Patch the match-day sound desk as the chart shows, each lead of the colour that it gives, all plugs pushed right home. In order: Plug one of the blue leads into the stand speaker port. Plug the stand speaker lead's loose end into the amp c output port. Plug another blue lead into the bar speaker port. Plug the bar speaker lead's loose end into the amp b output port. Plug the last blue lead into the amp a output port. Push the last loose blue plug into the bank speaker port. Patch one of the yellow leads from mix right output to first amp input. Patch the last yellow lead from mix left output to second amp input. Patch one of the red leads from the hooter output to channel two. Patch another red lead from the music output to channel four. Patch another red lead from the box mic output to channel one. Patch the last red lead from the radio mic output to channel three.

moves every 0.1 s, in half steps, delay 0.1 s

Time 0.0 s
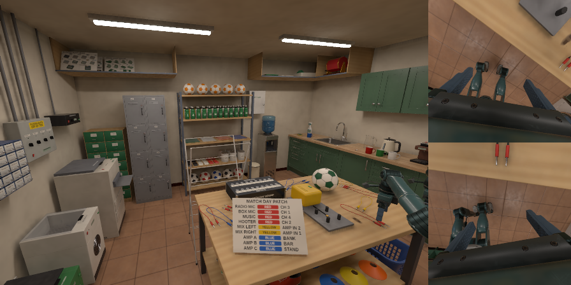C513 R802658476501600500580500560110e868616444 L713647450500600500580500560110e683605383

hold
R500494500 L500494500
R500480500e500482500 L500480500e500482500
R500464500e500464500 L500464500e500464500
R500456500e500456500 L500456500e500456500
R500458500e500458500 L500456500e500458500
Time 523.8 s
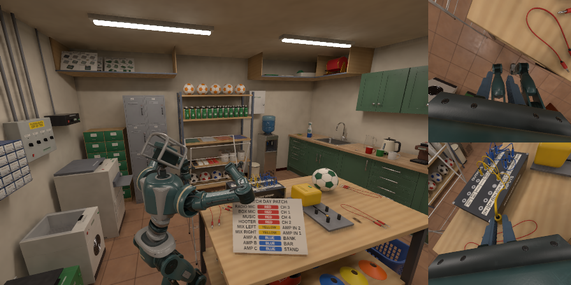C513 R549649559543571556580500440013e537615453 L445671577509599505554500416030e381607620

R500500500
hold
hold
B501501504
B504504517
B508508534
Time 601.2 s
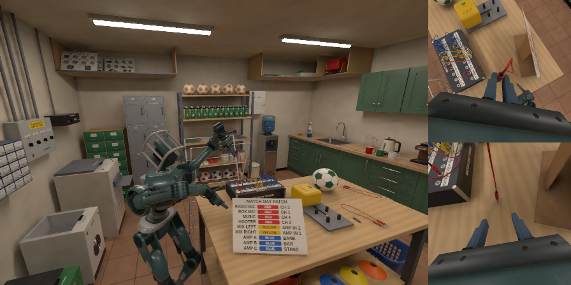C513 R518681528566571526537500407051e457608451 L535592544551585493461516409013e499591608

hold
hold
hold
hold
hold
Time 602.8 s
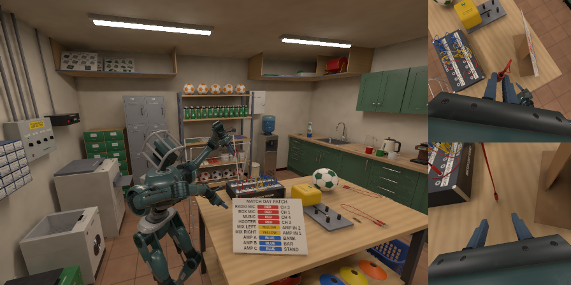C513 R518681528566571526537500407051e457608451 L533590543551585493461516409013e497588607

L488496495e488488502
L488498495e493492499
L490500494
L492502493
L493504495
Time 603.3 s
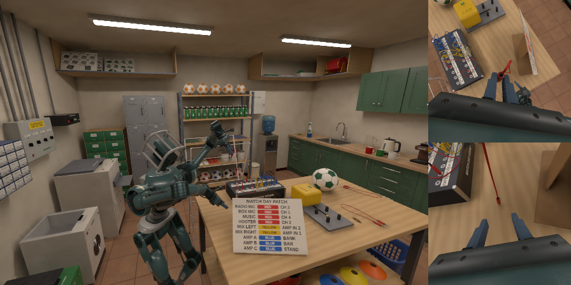C513 R518681528566571526537500407051e457608451 L530589542551585493461516409013e495586607

L494510497
L497514499
L500514500
L500510500
hold
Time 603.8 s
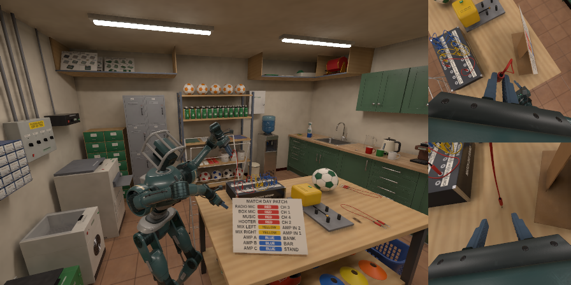C513 R518681528566571526537500407051e457608451 L529592541551585493461516409013e496587608

hold
hold
hold
hold
hold
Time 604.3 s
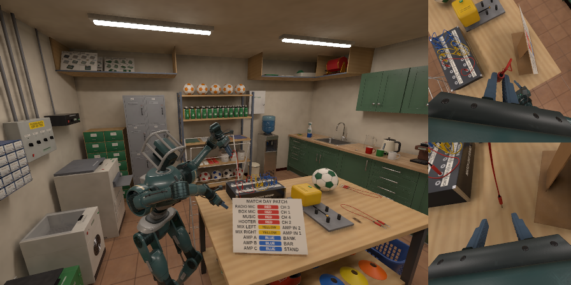C513 R518681528566571526537500407051e457608451 L529592541551585493461516409013e496587608

hold
R512512505499500503500
R525526509498500505500
R542544513498500508500
R553558517499500510500
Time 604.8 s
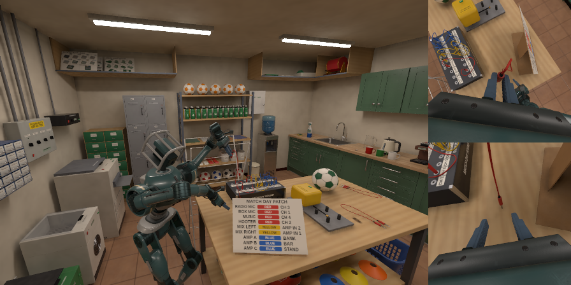C513 R523687530563573525537500407051e460612455 L529592541551585493461516409013e496587608

R554560518500500512500
R551554518499500510500
R546544518498500505500e519554531
R543534515499500503500e517564518
R540528514e513564516
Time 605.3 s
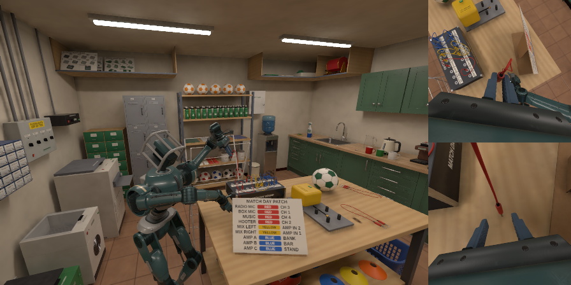C513 R537700535557578524537502407051e466626465 L529592541551585493461516409013e496587608

R537524514500500500500e509552520
R530518513e506540519
R522512506500500500500e504524516
R511506503 L500500500
hold
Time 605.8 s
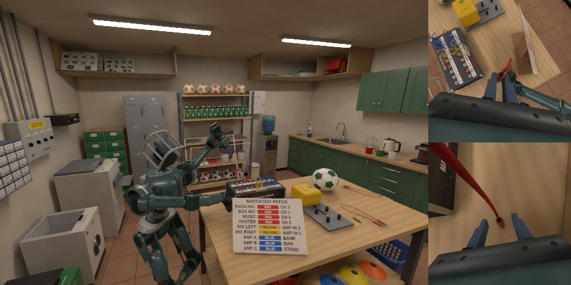C513 R544705538557579524537502407051e468636469 L529593541551585493461516409013e496587608

hold
R498500501500500500460
R500500500500500500460
R500500500500500500460
R500500500500500500460
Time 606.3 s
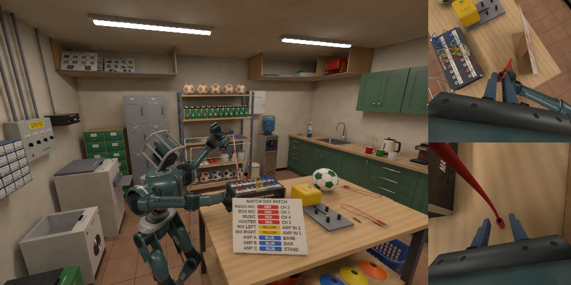C513 R544705538557579524537502407031e468636469 L529592541551585493461516409013e496587608

hold
hold
hold
hold
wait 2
R496482500500502500500 L488496500499500498500
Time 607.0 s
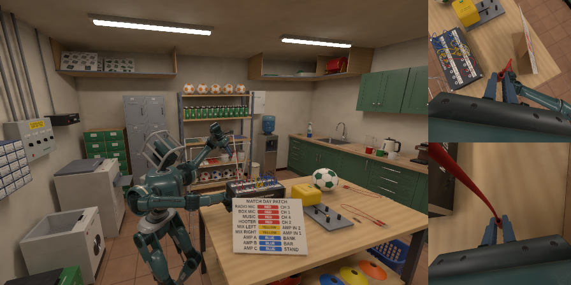C513 R544705538557579524537502407013e468636469 L529592541551585493461516409013e496587608

R491460500499506498500 L476492497
R483430498499512498500 L462486498496502497500
R474408494499516498500 L459482500494504497500
R471398489498518496500 L467478502494502497500
R468398483496518497500 L481476503495502498500
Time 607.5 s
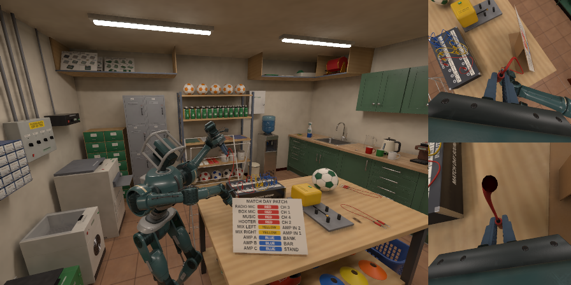C513 R539685536561577517526500403013e465621466 L520589541554584489460513409013e493586609

R466400475496518497500 L497476504495502498500
R465402469498518496500 L510476506494504497500
R461404462500518496500 L523476508494504497500
R460408456499518494500 L533478507495502496500e498500505
R460414449497518495500 L543482504495502496500
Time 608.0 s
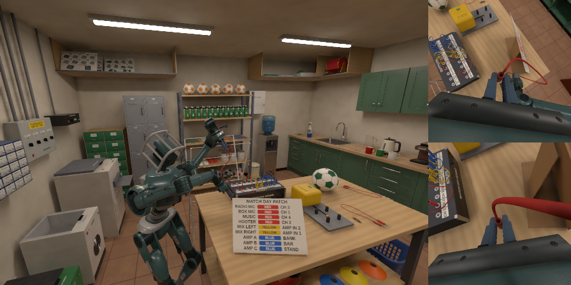C513 R529658527567574505509498400013e457602459 L524582543555582482457509410013e493586610

R456418442498520496500 L548484503493502495500
R455422436500518496500 L552488499494502497500
R455426431499518494500 L553492496495502496500
R456432424497518495500 L553498489495502496500
R455438422497518495500 L550502486494502497500
